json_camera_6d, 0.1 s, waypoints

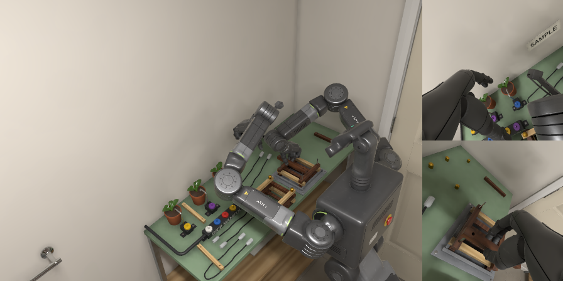R 354 92 1838, 14 78 61, 71 -51 49, 12, tips 15 32 124, 23 59 126, 6 60 125, -10 42 56, -22 41 51. L 156 3 1653, 10 77 63, 71 39 -59, 96, tips 15 12 123, 23 -106 124, 6 -106 125, -10 -40 66, -21 -39 60. Base. Camera 1391, -10 -77 -63
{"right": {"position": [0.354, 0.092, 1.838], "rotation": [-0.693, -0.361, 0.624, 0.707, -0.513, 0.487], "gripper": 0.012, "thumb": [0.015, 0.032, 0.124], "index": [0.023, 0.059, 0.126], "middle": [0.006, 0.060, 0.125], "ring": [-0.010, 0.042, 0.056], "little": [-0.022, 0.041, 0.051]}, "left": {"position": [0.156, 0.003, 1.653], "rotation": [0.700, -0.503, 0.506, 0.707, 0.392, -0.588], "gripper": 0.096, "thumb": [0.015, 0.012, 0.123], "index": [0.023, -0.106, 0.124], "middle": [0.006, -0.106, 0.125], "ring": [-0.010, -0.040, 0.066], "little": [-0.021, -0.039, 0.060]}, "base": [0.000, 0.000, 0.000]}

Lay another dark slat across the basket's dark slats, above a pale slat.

{"right": {"position": [0.354, 0.095, 1.841], "rotation": [-0.697, -0.366, 0.617, 0.705, -0.510, 0.493], "gripper": 0.000, "thumb": [0.016, 0.041, 0.122], "index": [0.023, 0.055, 0.124], "middle": [0.006, 0.057, 0.124], "ring": [-0.010, 0.042, 0.056], "little": [-0.021, 0.040, 0.051]}, "left": {"position": [0.156, 0.004, 1.653], "rotation": [0.700, -0.504, 0.506, 0.707, 0.393, -0.588], "gripper": 0.096, "thumb": [0.015, 0.012, 0.123], "index": [0.023, -0.106, 0.124], "middle": [0.006, -0.106, 0.125], "ring": [-0.010, -0.040, 0.066], "little": [-0.021, -0.039, 0.059]}, "base": [-0.001, 0.000, 0.000]}
